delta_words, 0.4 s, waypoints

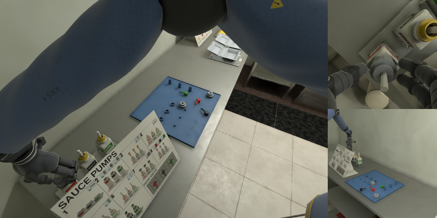R -378 590 195, 0 100 1, 98 -1 21, 53, tips 0 -39 177, 15 37 178, -15 37 178. Base. Camera 729, 0 74 67, 100 -1 0

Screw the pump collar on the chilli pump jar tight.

R right 1 tipnear 1 ccw 46 open 1i500500500m500500500 B500500500
